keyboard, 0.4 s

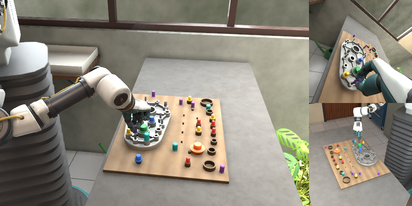R -65 581 842, 3 100 4, 50 -5 87, 4, tips 15 37 124, 24 55 125, 7 57 125, -10 43 56, -22 42 51. Base. Camera 687, 0 50 86, 100 0 0

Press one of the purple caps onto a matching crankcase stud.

> a1 f3 w1 x4
